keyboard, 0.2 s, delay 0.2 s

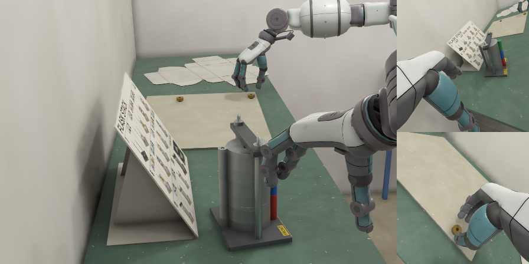R 174 561 1914, 0 100 1, -94 0 -34, 35, tips 22 31 153, 33 85 155, 9 86 154. L 155 358 668, -4 97 23, 69 19 -70, 119, tips 22 14 152, 30 -130 154, 6 -130 154. Base. Camera 620, -1 36 93, 100 4 0

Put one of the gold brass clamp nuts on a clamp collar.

R> f6 x1
